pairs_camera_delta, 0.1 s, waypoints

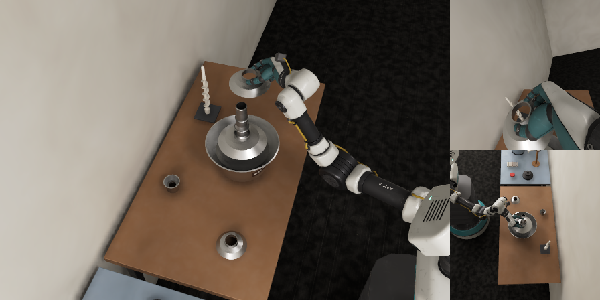R 87 -242 1467, -80 18 57, 24 -78 58, 31, tips 14 14 124, 15 76 125, 6 45 62, -10 43 56, -22 42 51. Base. Camera 1397, -4 -61 -79

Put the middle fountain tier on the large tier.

position x=-14 y=+28 z=-33 rotation rx=-0.3 ry=-3.2 rz=-4.3 grip=-16 thumb thumb_x=+1 thumb_y=+19 thumb_z=-3 index index_x=+2 index_y=-19 index_z=-4 middle middle_x=+0 middle_y=-1 middle_z=+1 ring ring_x=+0 ring_y=+0 ring_z=+0 little little_x=+1 little_y=-1 little_z=+1 | base forward=+0 left=+1 turn_left=+0.0
